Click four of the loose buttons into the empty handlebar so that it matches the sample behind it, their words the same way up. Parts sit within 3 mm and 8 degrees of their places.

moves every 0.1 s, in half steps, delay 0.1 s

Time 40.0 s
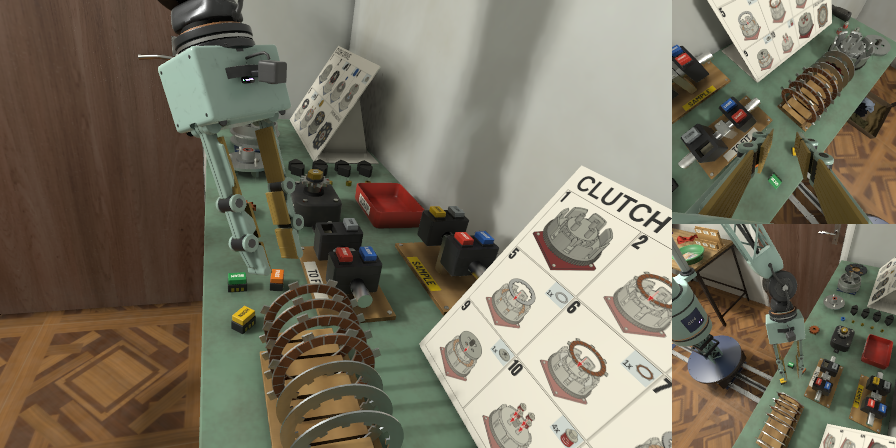C528 R486573366534591477441502420044e393399368

R459544479502478510500
R478538485502490508500
R490528494
R496518496500500504500
hold
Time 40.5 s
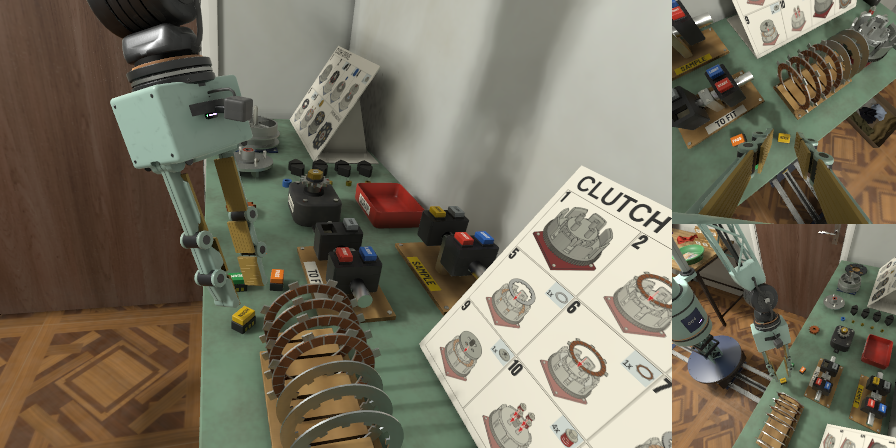C528 R478582362532593484453501412044e395399362

hold
hold
hold
hold
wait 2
R504514498
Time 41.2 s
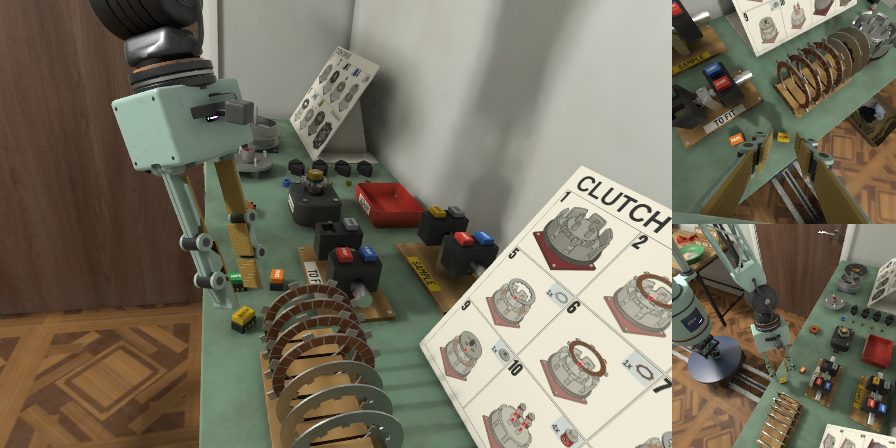C528 R478582362532593483453500412044e395400362

R508528496
R510532494
R510524496
R508516496
R506512498
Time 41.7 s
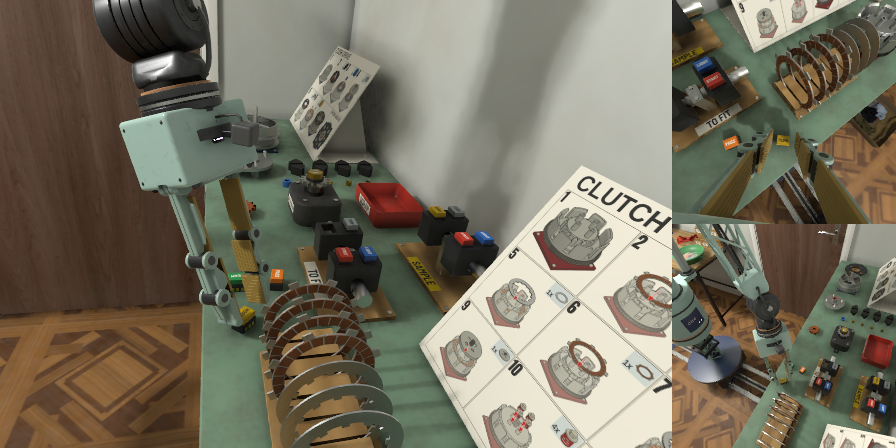C528 R479588361531593483453500412044e400404362

hold
hold
hold
R500500500500500500460
R500500500500500500460
R500500500500500500460
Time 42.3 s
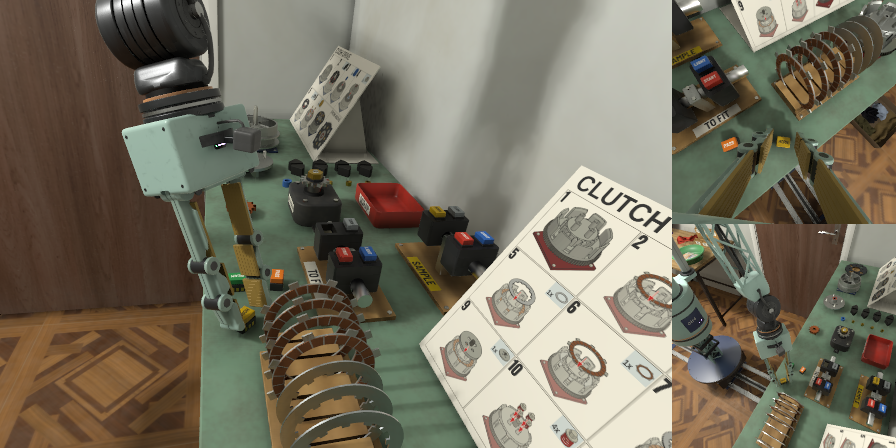C528 R480589361532593483453500412043e401405362

R500500500500500500467
hold
hold
hold
hold
R500486500
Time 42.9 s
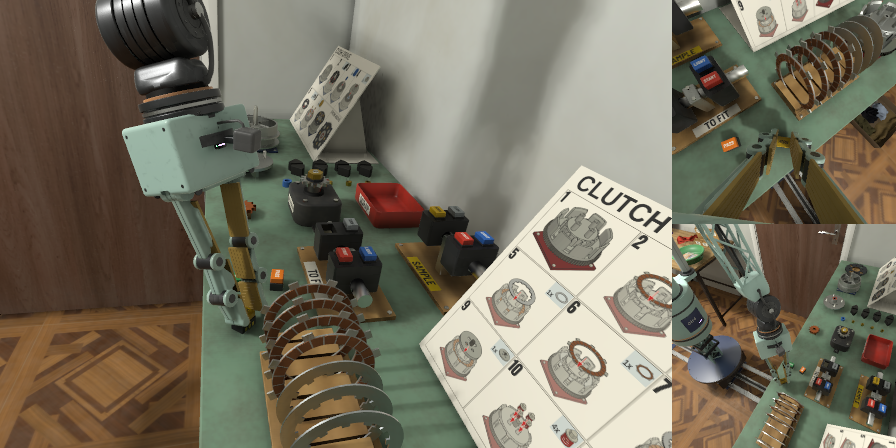C528 R480589361532593483453500412024e401405362

R502472502
R506458512500494500500
R515454526500486498500
R527454545498476500500
R539454557498470500500
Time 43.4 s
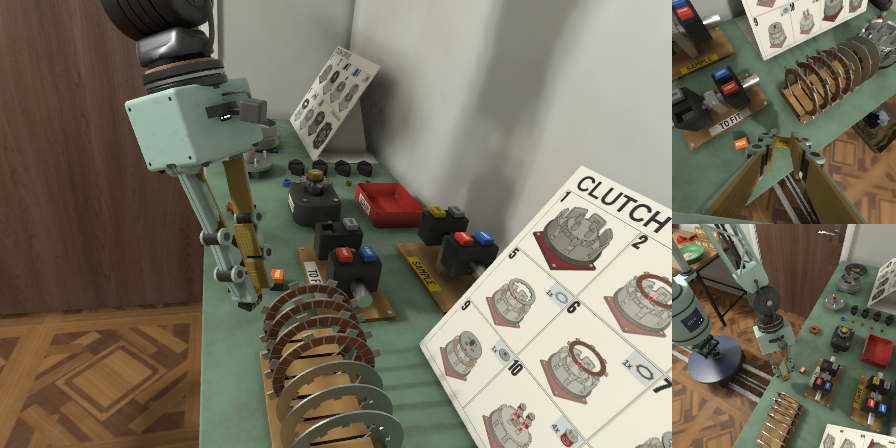C528 R482580365533593485459500409024e396401362

R544460565500466502500
R544464567502464500500
R544470567502462498500
R546474567502462498500
R546476567502462498500
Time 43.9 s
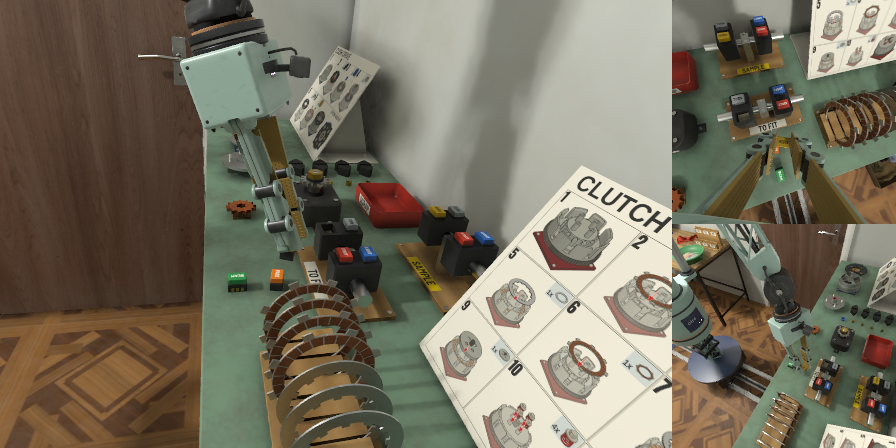C528 R493571382535593495489499401024e393399365

R544480569502462500500
R540484565504464498500
R537490557504468498500
R529496543504474498500
R521502531502482498500
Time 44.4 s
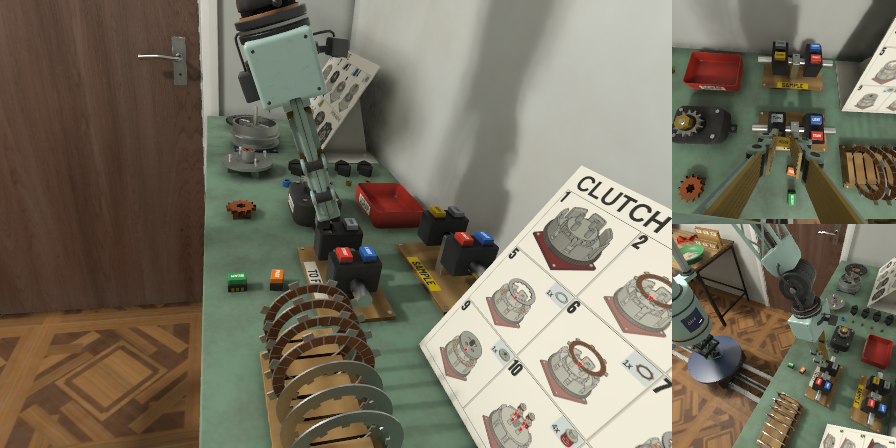C528 R504566398534594506519499402024e396402368

R514506518502488498500
R506506508
R502504502
hold
hold
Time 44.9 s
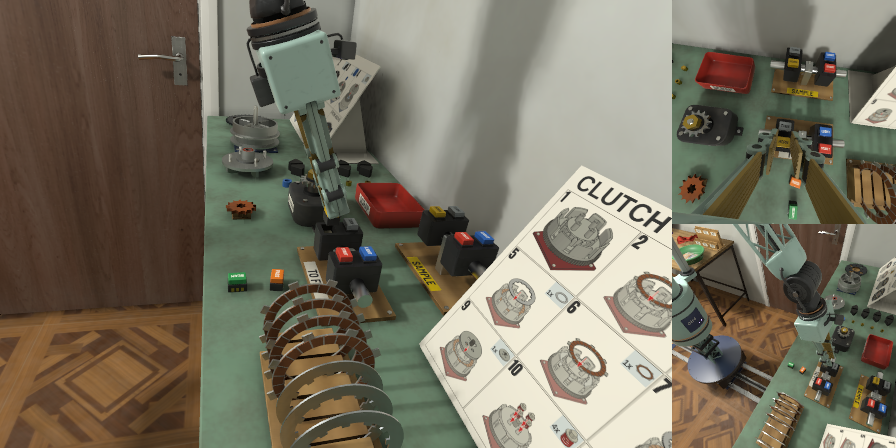C528 R506567402535593509526500403024e398404369

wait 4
R498510498
R498518498
R500524498
R500522500
R500526500
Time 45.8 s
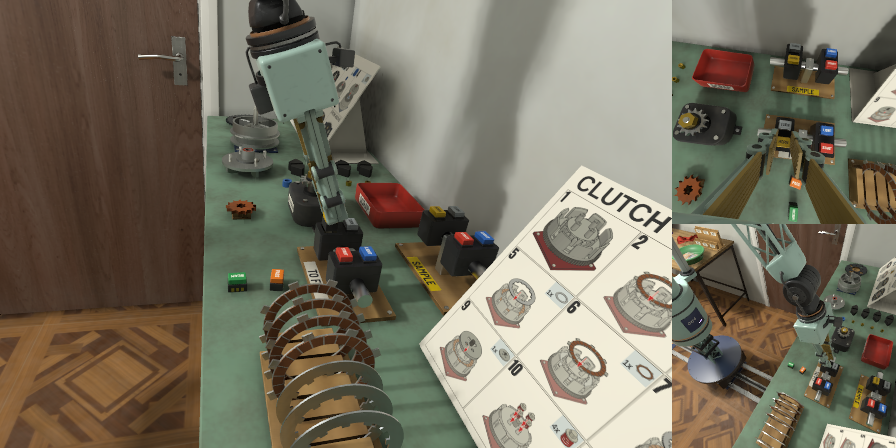C528 R506570401535593509526500403024e399406369

R500528500
R500526500
R500532500
hold
hold
